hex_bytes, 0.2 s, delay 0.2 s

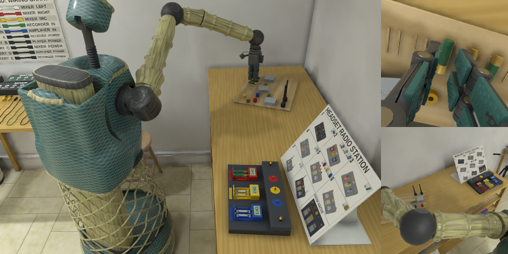R 331 842 1712, 0 100 -1, 40 1 92, 20. Base. Camera 901, -3 57 82, 100 5 0

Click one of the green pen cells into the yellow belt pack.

80E8078F58058027E3D24800800800
